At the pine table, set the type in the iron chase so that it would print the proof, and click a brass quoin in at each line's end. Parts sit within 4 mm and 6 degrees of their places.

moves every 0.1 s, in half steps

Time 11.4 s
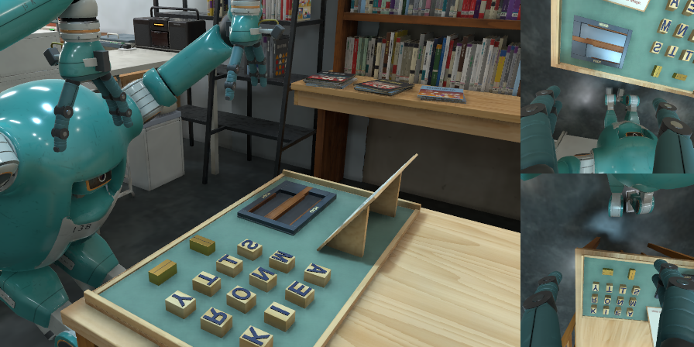C523 R430557435501600500541500591126t500425646i512574647m488574647e393530377 L493550494500600500460500408126t500575645i512426647m488426647e486528559

B514537477
B514537477
B513536477
B513535478
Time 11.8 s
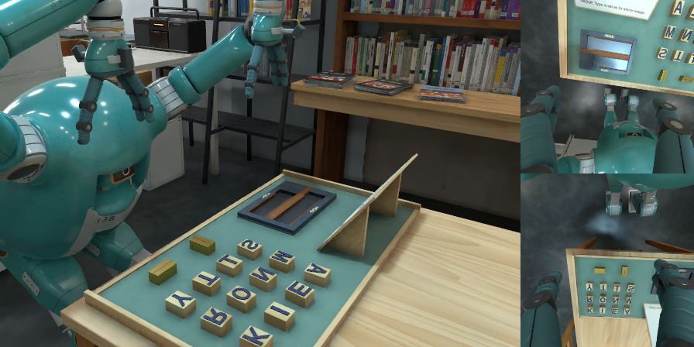C523 R437557443500600500548500588126t500425646i512574647m488574647e396530388 L504550498500600500454500411126t500575645i512426647m488426647e502528563

B512533479
B511530481
B510527483
B509524485
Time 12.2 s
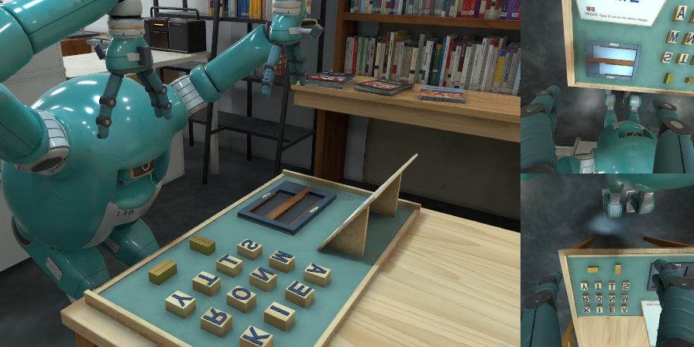C523 R443557450500600500553500585126t500425646i512574647m488574647e400530397 L514550500500600500448499414126t500575645i512426647m488426647e515528566

B507520487
B506516489
B504512492
B502508495
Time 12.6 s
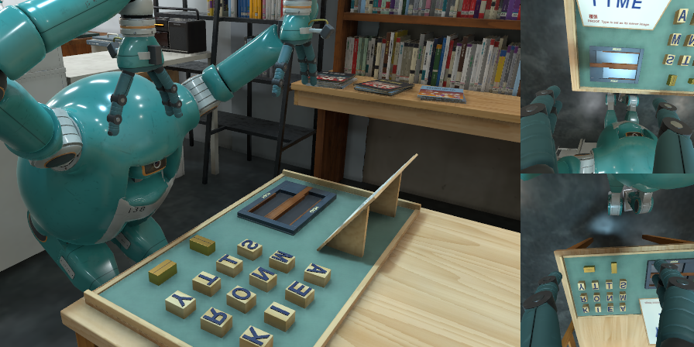C523 R447557453500600500556500583126t500425646i512574647m488574647e401530402 L519550501500600500446499416126t500575645i512426647m488426647e523528566

hold
hold
hold
hold
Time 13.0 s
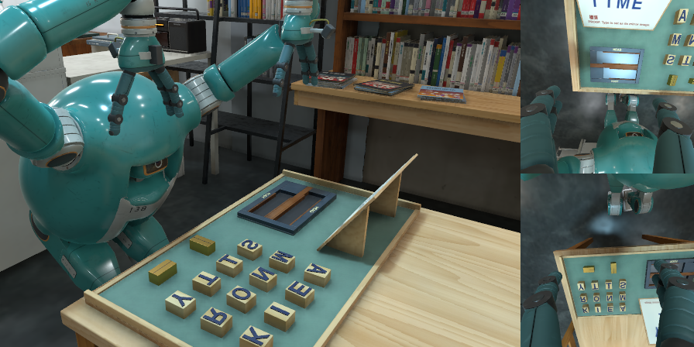C523 R447557453500600500556500583126t500425646i512574647m488574647e401530403 L519550501500600500445500416126t500575645i512426647m488426647e523528567

hold
R507508494500492500500t500504500i500496500m500496500e511510496
R516516489500482500500t500512500i500488500m500488500e520522489
R525524483500472500500
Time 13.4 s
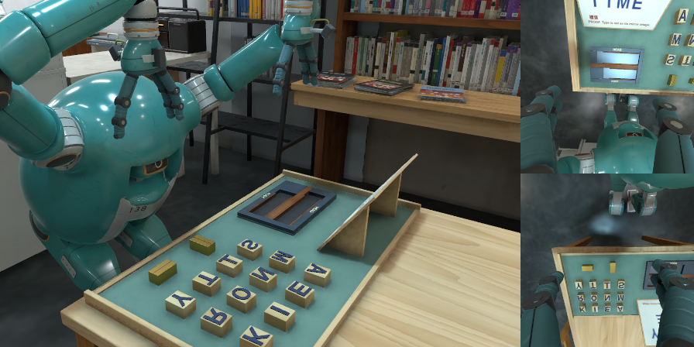C523 R449559452501600500550500586122t500430646i512569647m488569647e404532401 L519550502500600499445499416126t500575645i512426647m488426647e523528567

R529528478500466500500t500510499i500489499m500489499
R531530479500464500500t500507499i500490499m500490499
R531530479500464500500t500506500i500489500m500489500
R528526482500468500500t500506500i500488500m500488500e507514494
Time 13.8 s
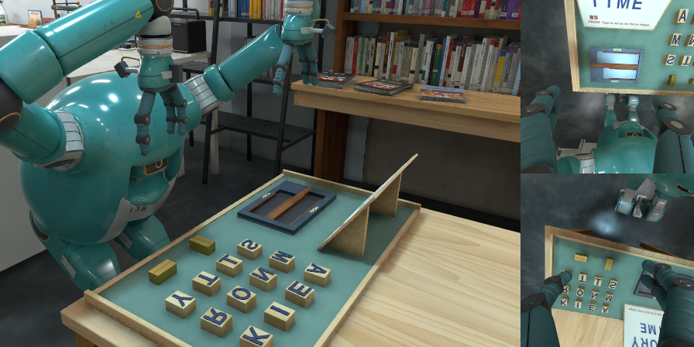C523 R456565448500600500526500597097t500441645i512555646m488555646e407538399 L519550502500600499445499416126t500575645i512426647m488426647e523528567

R523522484500474500500t500506500i500487500m500487500e502508496
R510512491498484499500t500507500i500488500m500488500
R503504497t500508500i500489500m500489500
R500500500500500500500t500509500i500495500m500495500
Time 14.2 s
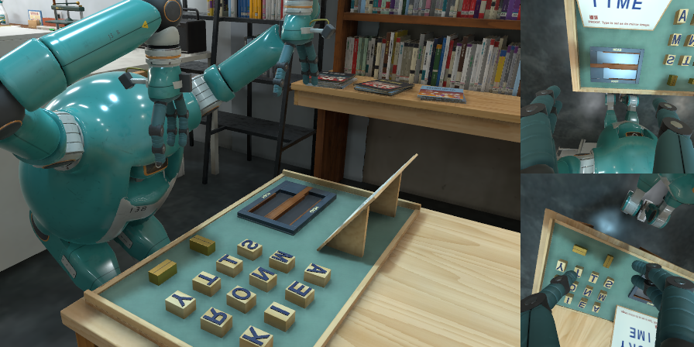C523 R459568445500600500513500599076t500448646i512541647m488541647e408539399 L519550501500600499445499416126t500575645i512426647m488426647e523528567

Rt500509500i500496500m500496500
Rt500509500
Rt500501500i500496500m500496500
Rt500514498i500486498m500486498
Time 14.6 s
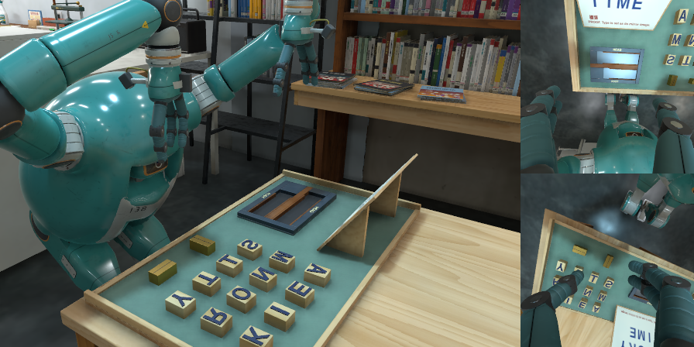C523 R459568445500600500514500599062t500458646i512537647m488537647e408539399 L519550501500600500445499416126t500575645i512426647m488426647e523528567

R503502499500498500500t500504500i500499500m500499500
R512506492500490500500t500514498i500493499m500493499
R523510484500480500500t500498501i500507501m500507501
R530514476500472500500
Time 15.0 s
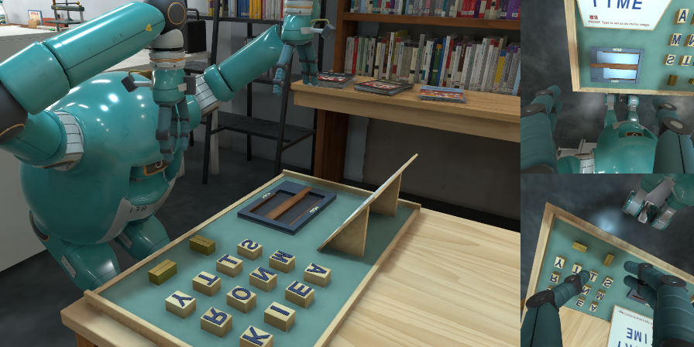C523 R461569444500600500506500600046t500468645i512531646m488531646e409540398 L519550502500600500445499416126t500575645i512426647m488426647e523528567

R533516475500470500500
R531516479500472500500
R525512483498478499500
R515506491499488497500
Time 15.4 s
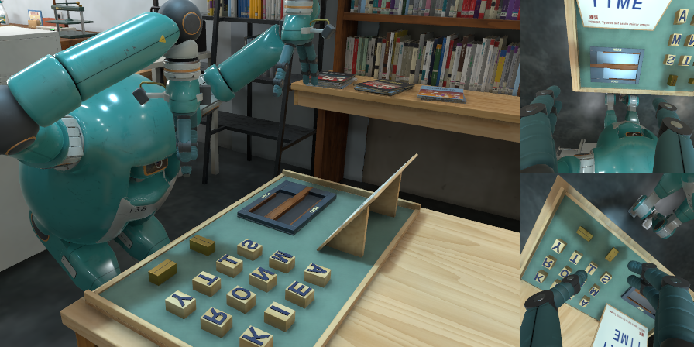C523 R468573439500600500486500599057t500463646i512537647m488537647e412544397 L519550501500600500445500416126t500575645i512426647m488426647e523528567

hold
R500500500500500500500
hold
R501502498
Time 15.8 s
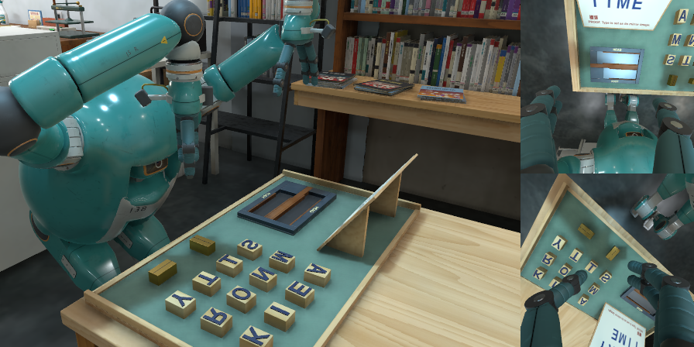C523 R468573439500600500484500599057t500463646i512537647m488537647e413544397 L519550502500600500445499416126t500575645i512426647m488426647e523528567

R503504497500496500500 L503502503
R510510493500488500500 L508506512
R522524486500472500500e503508497 L519512530
R535542476500454500500e503508497 L532518547
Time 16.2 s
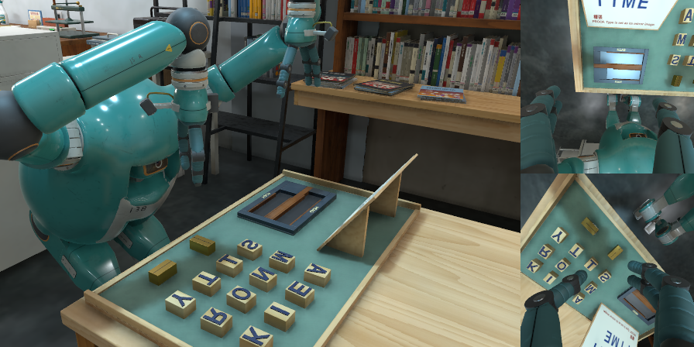C523 R472577436500600500469500595057t500463646i512537647m488537647e413545397 L522552506500600499445500416126t500575645i512426647m488426647e524529570

R545562468500442500500e511522494 L543526565e506522566
R549578465500436500500e519538491 L550532575e503526576
R546586466499438502500e522544490 L553532578e499530576
R542586470500444500500e518542493 L553532578e496530573
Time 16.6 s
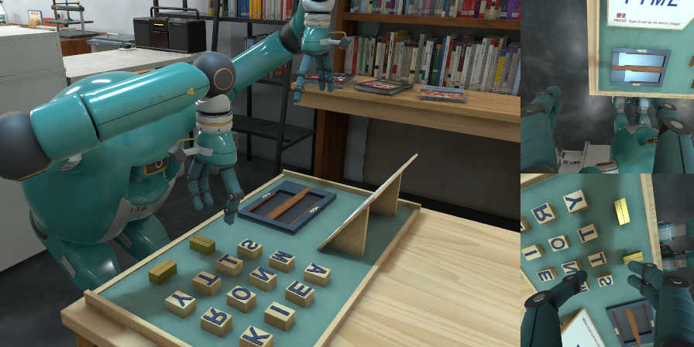C523 R482594429499600500430499572057t500462646i512537647m488537647e417552396 L533559522500600499445499416126t500575645i512426647m488426647e525535585

R530580476500456500500 L550532579e491528568
R521570483498470499500 L549530577e489528563
R512554492498482499500 L543526565e489524550
R505538498 L534522550e490518537
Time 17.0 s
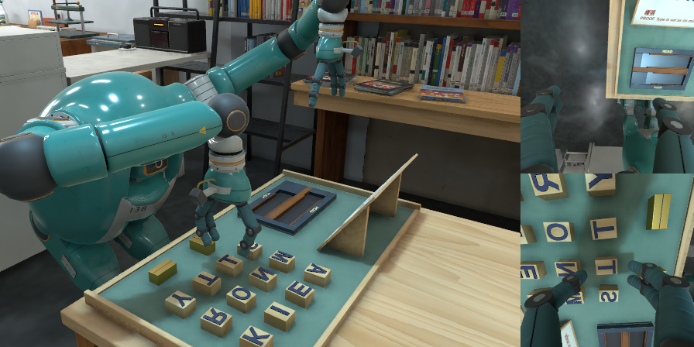C523 R486608426499600500417499556057t500462646i512537647m488537647e419559394 L543566538500600499445499416126t500575645i512426647m488426647e523541599

R501522498500498500500 L521512531
R501508498 L511506516
hold
hold
hold
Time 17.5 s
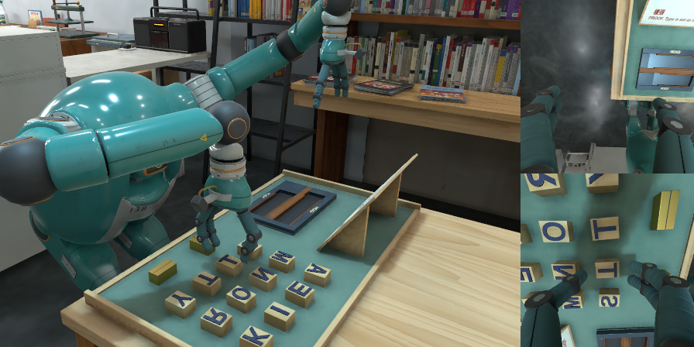C523 R486610426499600500417500556057t500462646i512537647m488537647e419561394 L545567541500600499445499416126t500575645i512426647m488426647e522543602

hold
R501508503501500498500t500505500i500495500m500495500
R500518504
R501524503t500505500i500495500m500495500
R501526503t500505500i500495500m500495500
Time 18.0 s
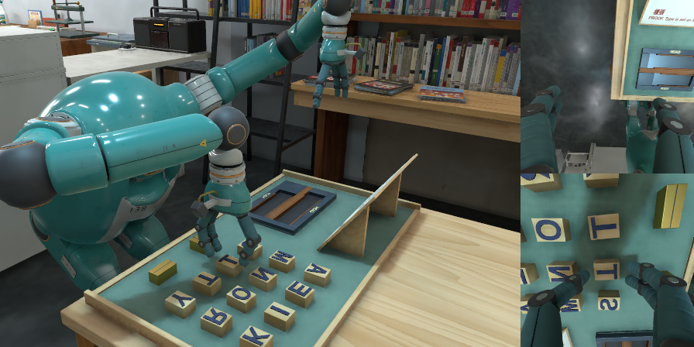C523 R487613426500600500417500556049t500467646i512533647m488533647e419562394 L545567541500600499445499416126t500575645i512426647m488426647e522543602

R501520503t500506500i500495500m500495500
R500512500t500506500i500495500m500495500
R500506500t500506500i500495500m500495500
Rt500506500i500495500m500495500
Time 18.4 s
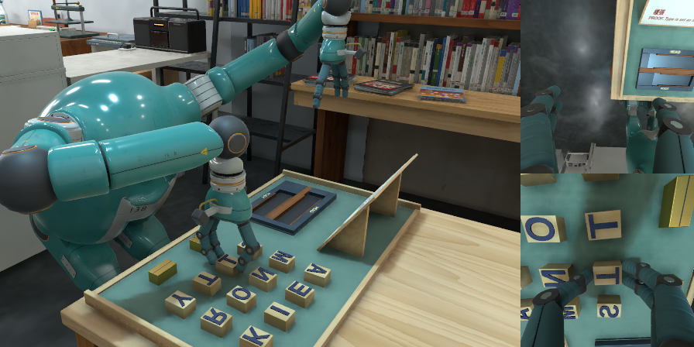C523 R487616427500600500417500556038t500473646i512528647m488528647e419564393 L545567541500600499445499416126t500575645i512426647m488426647e522543602

Rt500501500i500499500m500499500
Rt500507498i500495499m500495499
Rt500513495i500490497m500491497
R500498500t500518493i500487496m500487496
R500490500t500517494
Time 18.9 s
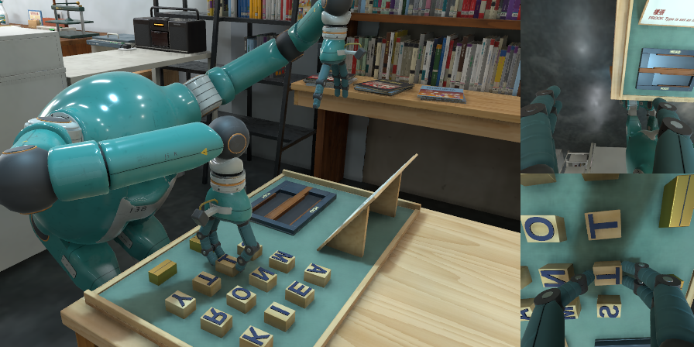C523 R487616427500600500417500556035t500475645i512527647m488527647e419564393 L545567541500600499445499416126t500575645i512426647m488426647e522543602

R500478500i500486496m500486496
R502462501
R501452503500504500500
R503456512500520500500
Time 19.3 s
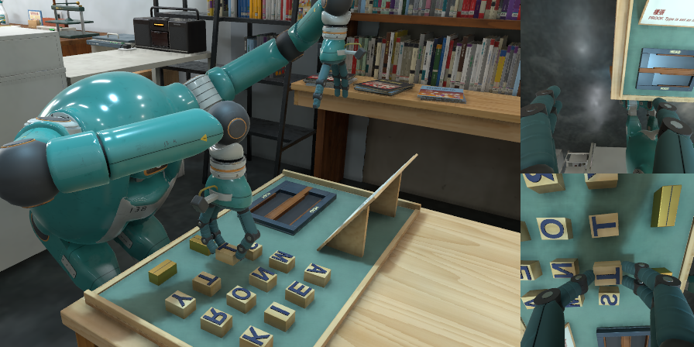C523 R487609427500600500418500557034t500475645i512527647m488527646e420561394 L545567541500600499445499416126t500575645i512426647m488426647e522543602

R507468523500542500500e513476510
R511484540500568500500
R513496554500590500500
R517502560500602500500e535484520
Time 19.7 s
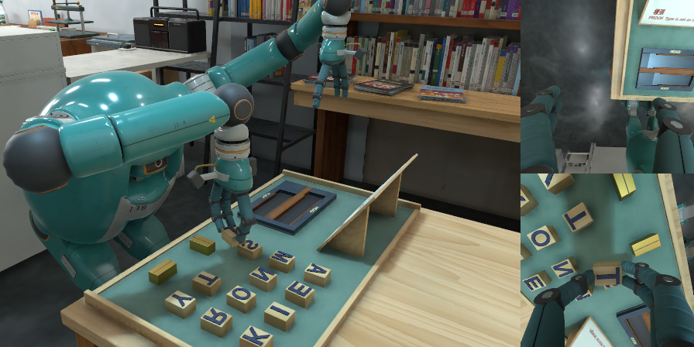C523 R489604435500600500453500588034t500475645i512527647m488527646e425557397 L545567541500600500445500416126t500575645i512426647m488426647e522543603

R517500560500608500500
R516500562500610500500
R516500562501610498500e536480527
R516500562501610498500e538476532
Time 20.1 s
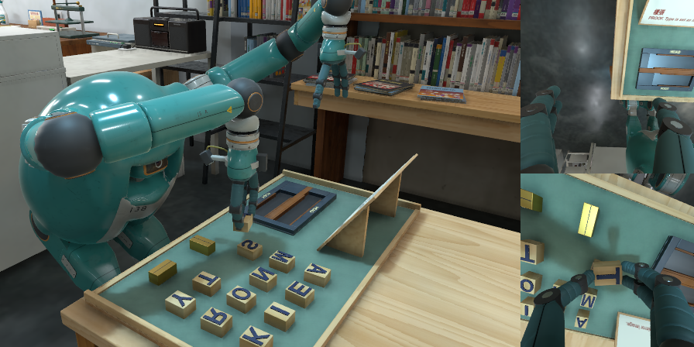C523 R492604449500600500532500595034t500475645i512527647m488527646e433553403 L545567541500600500445500416126t500575645i512426647m488426647e522543602

R516498562500610500500e539476535
R516500562500610500500e540478538
R519500561501610498500e538478539
R517502560501610498500e533478539
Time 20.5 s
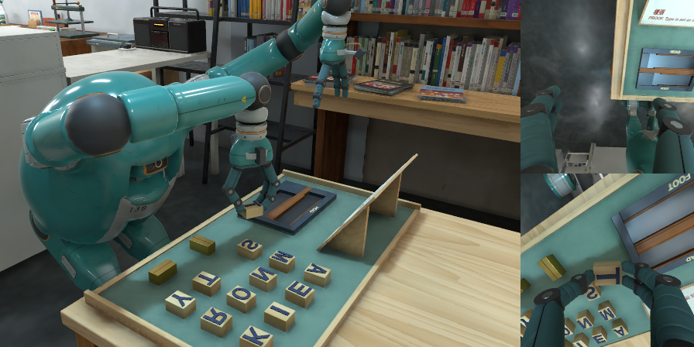C523 R496604462500600500591500541034t500475645i512527647m488527646e442548411 L545567541500600500445500416126t500575645i512426647m488426647e522543602

R515502559501608498500e532478541
R514504557501600498500e529480539
R513508550501588498500e527482538
R512510538501570498500e519486530
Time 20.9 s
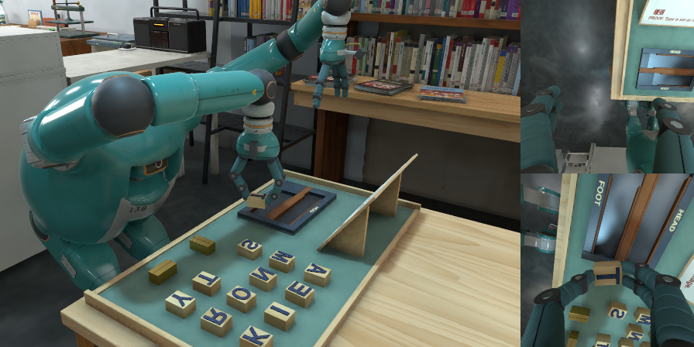C523 R499606475500600500595500468034t500475645i512527647m488527646e448543419 L545567541500600500445500416126t500575645i512426647m488426647e522543602

R509506528503550499500
R504504515502530501500
R501500507500514500500
hold
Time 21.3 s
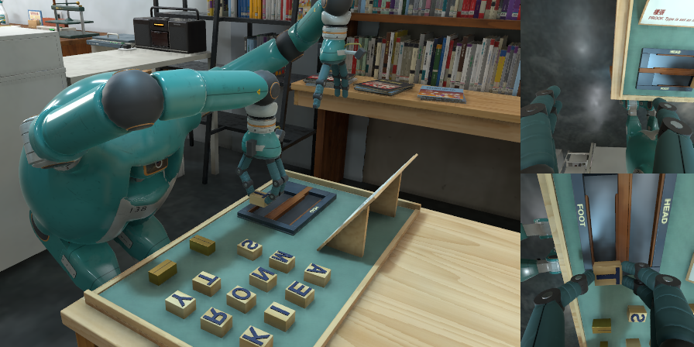C523 R500607479500600500583500445034t500475645i512527647m488527646e450542423 L545567541500600499445499416126t500575645i512426647m488426647e522543602

hold
hold
R500502504
R499504508
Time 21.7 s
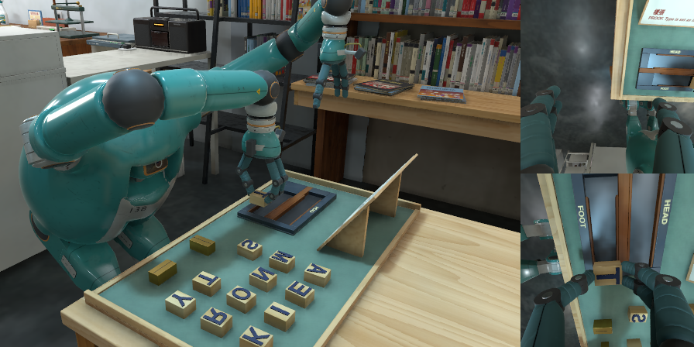C523 R500607480500600500583500445034t500475645i512527647m488527646e451542423 L545567541500600499445499416126t500575645i512426647m488426647e522543602

R499506508499500497500
R499508506
R500510504500500500500
R500516500
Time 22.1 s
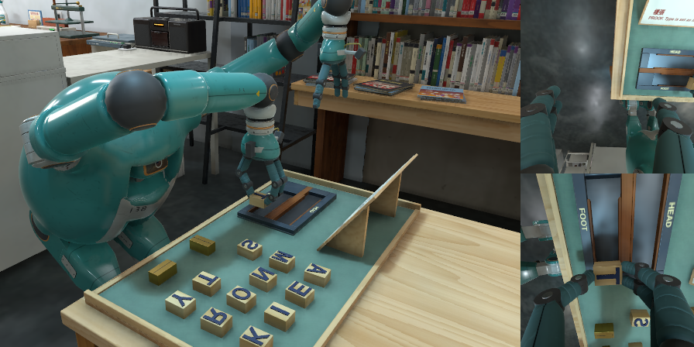C523 R500609481501600500583499445034t500475645i512527647m488527646e451543423 L545567541500600499445499416126t500575645i512426647m488426647e522543602

R500520500
R500522500
R500520500
R500516500
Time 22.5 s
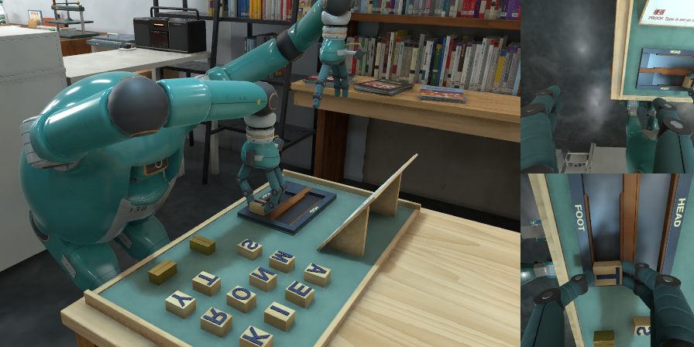C523 R500613481501600500583499445034t500475645i512527647m488527646e452545423 L545567541500600499445499416126t500575645i512426647m488426647e522543602

R498512499
R499510497
R499506497
R498504499
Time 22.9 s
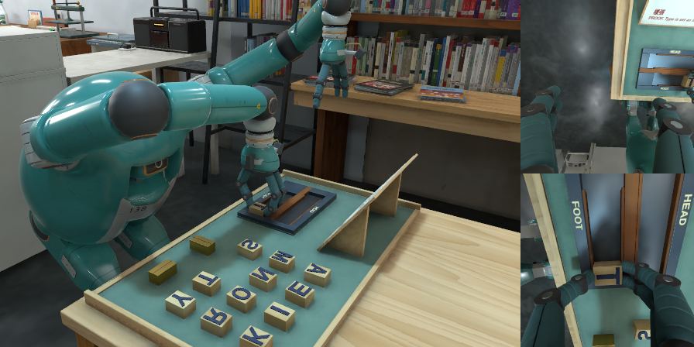C523 R500615480501600500583499445034t500475645i512527647m488527646e452546423 L545567541500600499445499416126t500575645i512426647m488426647e522543602

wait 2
R500504500t500508498i500493498m500493498
Rt500501500i500499500m500499500
Rt500498500i500501500m500502500
Rt500497500i500503500m500503500
R500496500t500496500i500504500m500504500
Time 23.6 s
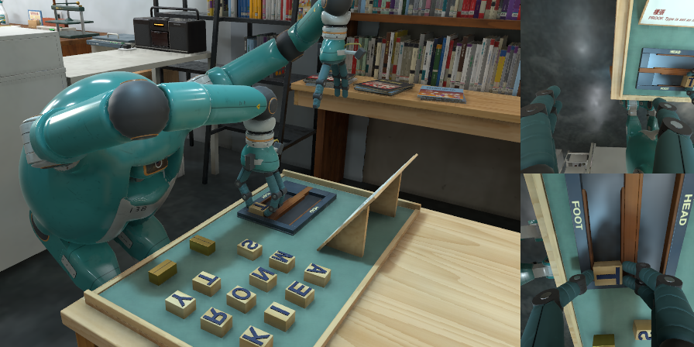C523 R500615480501600500583499445039t500473645i512529647m488529647e452546422 L545567541500600499445499416126t500575645i512426647m488426647e522543602

R500484500t500490500i500508500m500508500
R500468500t500489500i500508500
R499458497t500492500i500506500
R503466484e486480496
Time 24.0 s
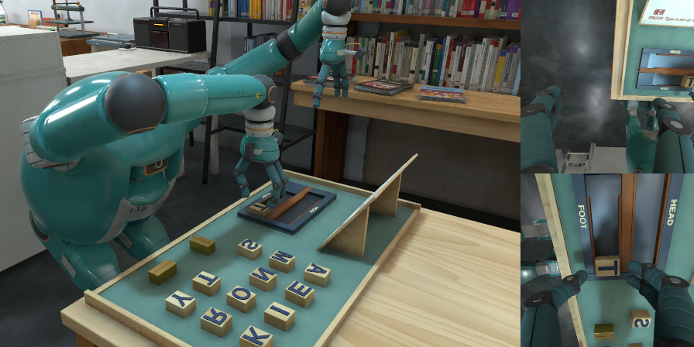C523 R500608480501600500583499445056t500463645i512536647m488536647e451544423 L545567541500600499445499416126t500575645i512426647m488426647e522543602

R505480465i500501500
R506492433 L500500500
R508500403
R512500380
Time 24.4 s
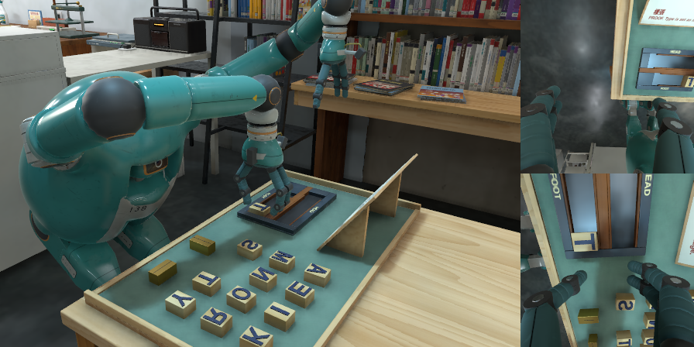C523 R502607463501600500583499445057t500462645i512537647m488536647e445544416 L545567541500600499445499416126t500575645i512426647m488426647e522543603

R511500371499500502500e454518451
R512500370e459516460
R512500370e461514465
R512500370e468512473
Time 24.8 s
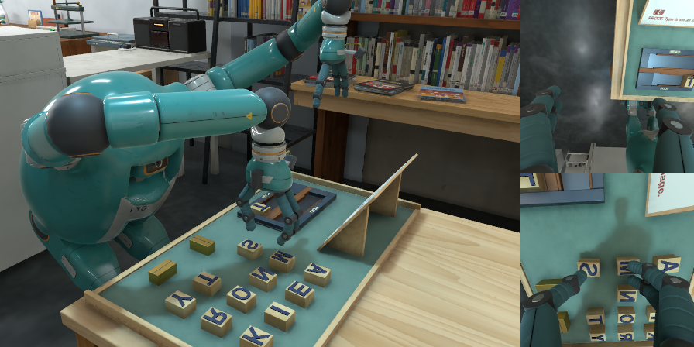C523 R505606434501600500583500445057t500462645i512537647m488536647e436548406 L545566541500600499445499416126t500575645i512426647m488426647e522543602

R512502370
R511504371
R510504375
R510508389
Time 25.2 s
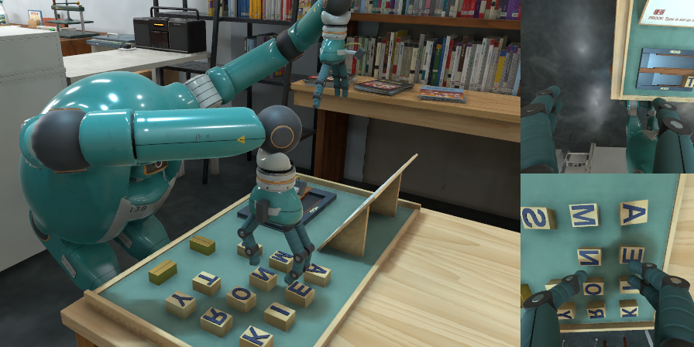C523 R507607406501600501583500444057t500462645i512537647m488536647e432552402 L545567541500600499445499416126t500575645i512426647m488426647e522543602

R509514406
R507514431
R505510454497500501500e511506505
R503508477e511500505
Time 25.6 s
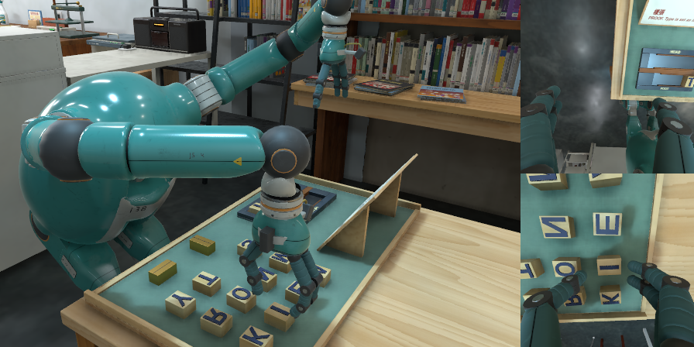C523 R508610393500600500583500444057t500462645i512537647m488536647e434555402 L545567541500600499445500416126t500575645i512426647m488426647e522543602

R501504492
hold
hold
hold
R503506503t500504500i500496500m500496500
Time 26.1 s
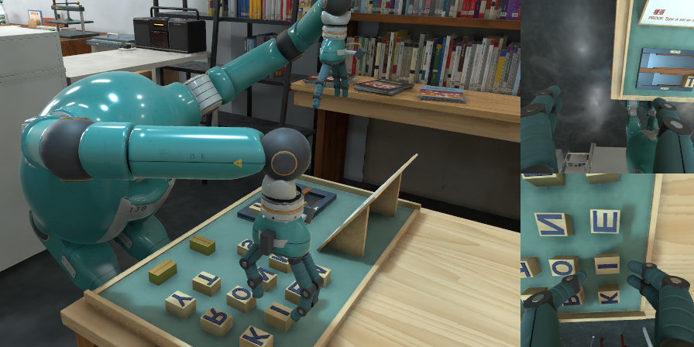C523 R508611392500600500583500444057t500462645i512537647m488536647e434555402 L545567541500600500445500416126t500575645i512426647m488426647e522543602

R504514506t500505500i500495500m500495500
R504522506502500501500i500495500
R503524503t500505500i500495500m500495500
R502518501t500504500i500495500m500495500
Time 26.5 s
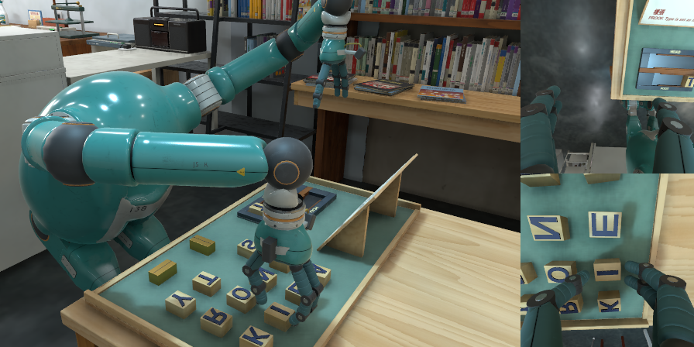C523 R509615393500600500583500444048t500467645i512532647m488532647e435557402 L545567541500600499445499416126t500575645i512426647m488426647e522543602

R502510501t500505500i500495500m500495500
R502504501t500504500i500495500m500495500
R500502500t500504500i500495500m500495500
Rt500504500i500495500m500495500
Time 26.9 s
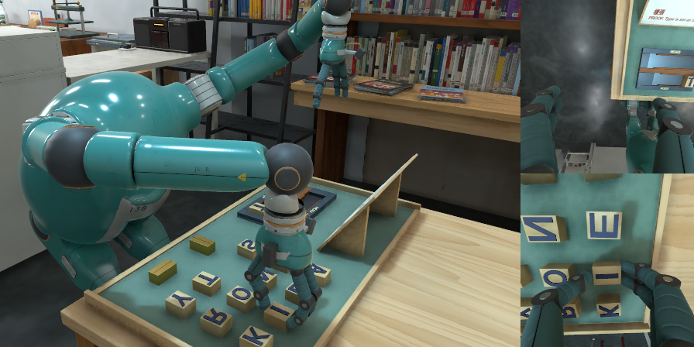C523 R509616393500600500583500444037t500472645i512526647m488526647e435558402 L545567541500600499445499416126t500575645i512426647m488426647e522543602

Rt500501500i500499500m500499500
Rt500507498i500495498m500495498
R500500500t500513496i500490497m500491497
R500492500t500517495i500487496m500487496
R499478502t500516495
R501462503t500516495i500487497m500487497
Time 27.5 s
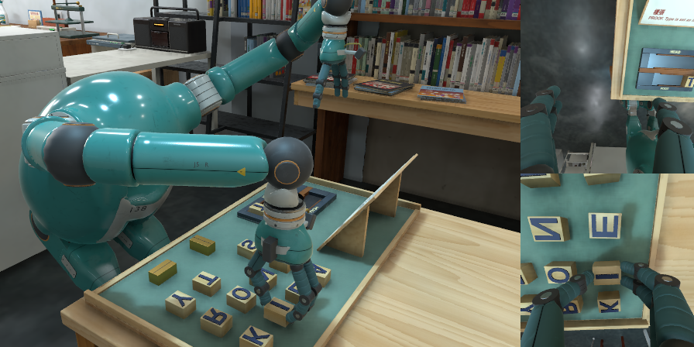C523 R509613394500600500583500444035t500473645i512525646m488525646e435557402 L545567541500600499445499416126t500575645i512426647m488426647e522543602

R500454504
R498462523
R498478549e494478504
R496490582e494478504
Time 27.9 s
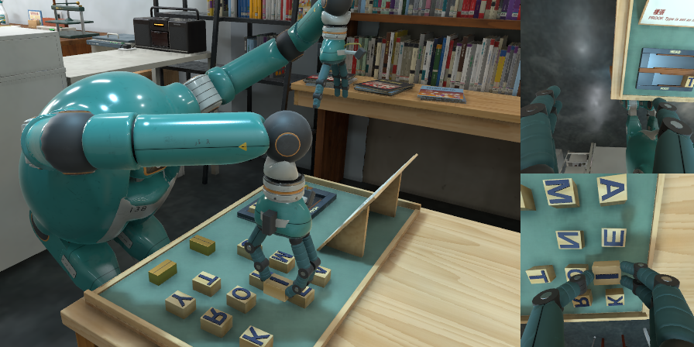C523 R509606401500600500583500444035t500473645i512525647m488525646e434553403 L545567541500600500445500416126t500575645i512426647m488426647e522543602

R496496608e496482505
R496500623e503486508
R493502628e513484515
R495500629e521482522
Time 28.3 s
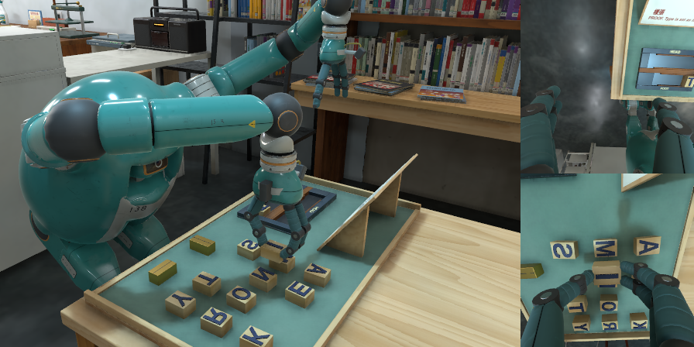C523 R508606428500600500583500445035t500473645i512525647m488525646e435549405 L545567541500600500445500416126t500575645i512426647m488426647e522543602

R496500627e529484528
R495500629e534486533
R493500628e539486539
R493502628e541486545
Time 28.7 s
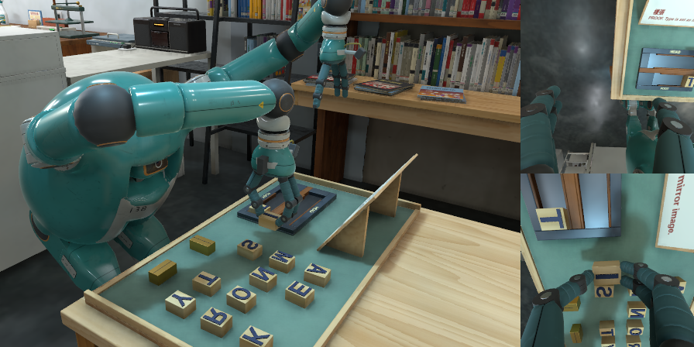C523 R506606456500600500583500445035t500473645i512525647m488525646e443546413 L545567541500600500445500416126t500575645i512426647m488426647e522543602

R495502625e546486553
R496504617e542488554
R497508604501500498500
R497510580
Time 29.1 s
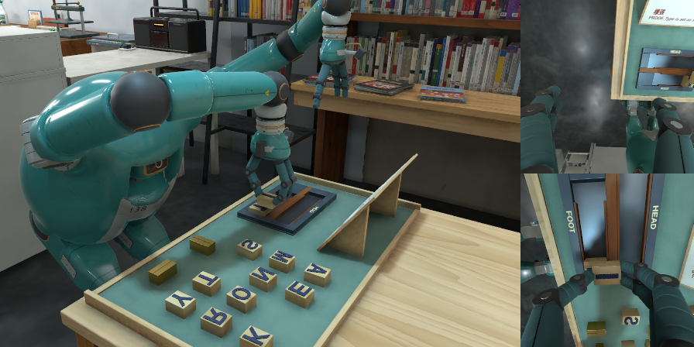C523 R505607481500600500583500445035t500473645i512525647m488525646e453543425 L545567541500600500445500416126t500575645i512426647m488426647e522543602

R497506556
R499504532
R500502515
R500500504
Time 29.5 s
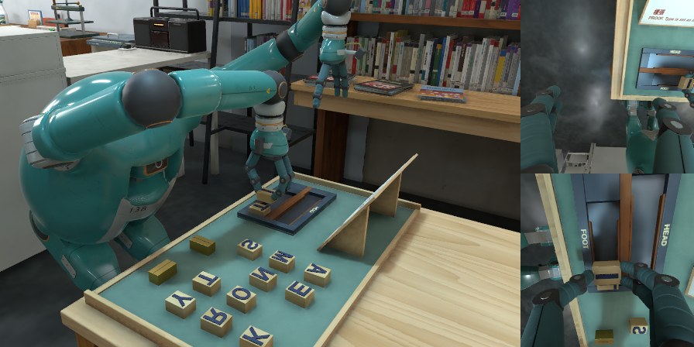C523 R505608487500600500583500445035t500473645i512525647m488525646e456543430 L545567541500600499445500416126t500575645i512426647m488426647e522543602

hold
hold
R500506500502500501500
R500512500
R500514500
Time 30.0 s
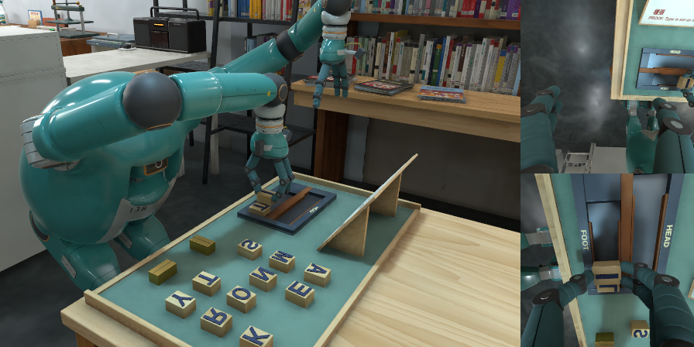C523 R505610487500600501583501444035t500473645i512525647m488525646e456544429 L545567541500600499445499416126t500575645i512426647m488426647e522543602

R498516499
R498518499
R500518500
R500516500
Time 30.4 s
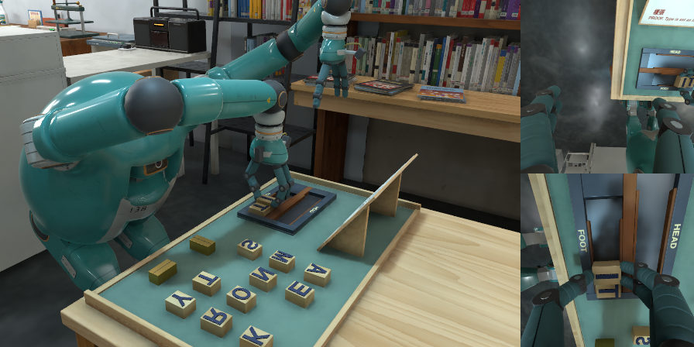C523 R504613487500600501583501444035t500473645i512525647m488525646e457546429 L545567541500600499445499416126t500575645i512426647m488426647e522543602

R500512500
R499506497
R499504497
hold
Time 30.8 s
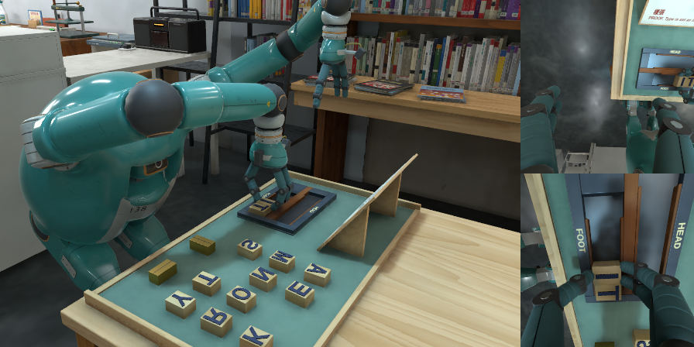C523 R504615487500600501583501444035t500473645i512525647m488525646e457547428 L545567541500600499445499416126t500575645i512426647m488426647e522543602

hold
hold
R500502500t500508498i500494499m500494499
Rt500499500i500499500m500499500
Rt500498500i500501500m500501500
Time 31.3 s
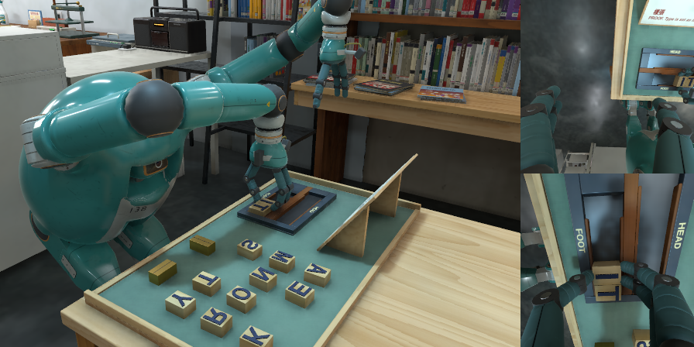C523 R504615487500600501583501444036t500473645i512526647m488526647e457547428 L545567541500600499445499416126t500575645i512426647m488426647e522543602

R500500500t500497500i500503500m500503500
R500494500t500497500i500504500m500504500e496490500
R500482500t500493500i500510500m500510500
R500466500t500492500i500510500m500510500
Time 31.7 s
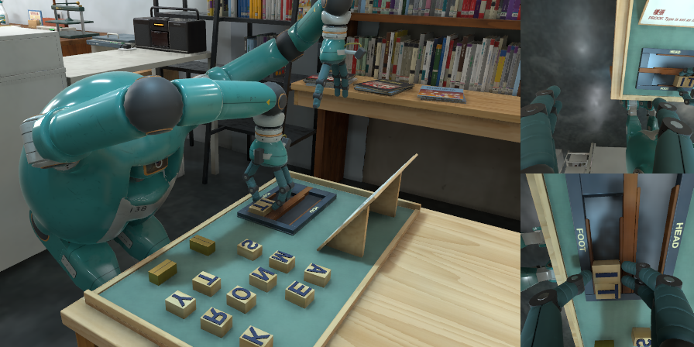C523 R504613487500600501583500445044t500468645i512530647m488530647e457545429 L545567541500600499445499416126t500575645i512426647m488426647e522543602

R501458498m500507500
R502468486i500504500
R503482469i500501500
R509492436m500501500 L500500500
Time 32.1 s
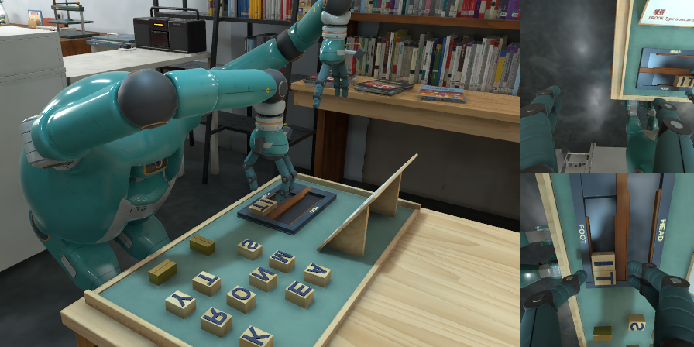C523 R505607483500600501583500445057t500462645i512537647m488536647e454543427 L545567541500600499445499416126t500575645i512426647m488426647e522543602

R513498407
R514500386e460508447
R515502378
R515502378
